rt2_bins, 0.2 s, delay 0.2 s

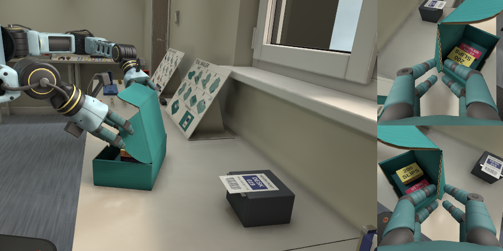R 567 -141 155, 51 55 -66, 78 -62 8, 12, tips 19 -14 131, 19 14 130, -19 12 131, -19 -12 131. L 564 156 157, 51 -55 -66, -78 -62 -8, 12, tips 18 14 130, 19 -14 130, -19 -13 131, -19 11 131. Base. Camera 760 -758 397, -6 95 -31, 100 8 6

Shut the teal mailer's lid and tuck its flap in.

0 128 128 128 128 128 128 159 128 128 128 128 128 128 128 128 128 128 128 128 128 128 128 128 128 128 158 128 128 128 128 128 128 128 128 128 128 128 128 128 128 128
